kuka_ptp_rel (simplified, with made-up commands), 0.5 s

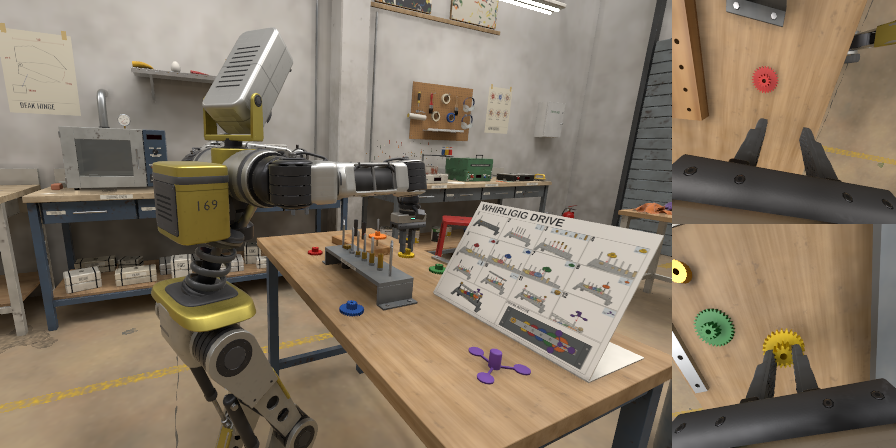R joints 92 17 -104 55 -81 80 -35, 581 -141 84, 0 0 -100, -95 32 0, 21. L joints 111 55 -110 104 -79 84 -62, 439 258 163, 0 0 -100, -95 32 0, 43. Torso joints 403. Base. Camera -360 -775 407, 68 70 -22, 72 -69 2

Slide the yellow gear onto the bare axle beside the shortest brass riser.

R: PTP_REL {A1 12.94, A2 5.58, A3 2.08, A4 27.96, A5 5.28, A6 5.72, A7 21.50}
R: GRIP(11.1)
L: PTP_REL {A1 -0.08, A2 0.00, A3 -0.05, A4 -0.01, A5 -0.06, A6 -0.10, A7 -0.01}
